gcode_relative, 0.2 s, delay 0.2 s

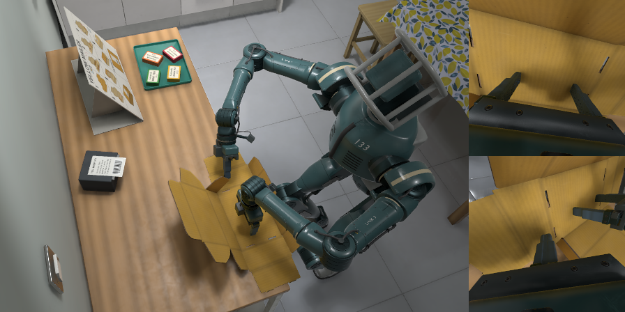R 481 -108 834, 15 57 -81, -2 82 57, 0. L 470 64 815, 1 0 -100, -2 100 0, 99. Base. Camera 795 597 2120, -24 -50 -83, -94 34 6

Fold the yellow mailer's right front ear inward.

T1 G91 G1 X-36.8 Y-21.3 Z-2.0 A0.1 B1.7 C-2.2 S0.0
T2 G91 G1 X0.0 Y0.0 Z0.0 A0.0 B0.0 C0.0 S99.6
